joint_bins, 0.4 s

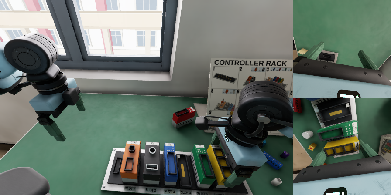R joints 127 27 -88 108 -86 92 -30, 464 -80 81, 0 0 -100, 93 36 0, 95. L joints -20 99 70 131 106 -98 -18, 365 359 143, 1 -1 -100, 93 36 1, 110. Torso joints 320. Base. Camera 219 36 435, 73 34 -60, 42 -91 0

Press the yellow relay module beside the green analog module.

125 129 126 129 124 126 128 198 128 128 128 128 128 128 128 254 128 128 128 128
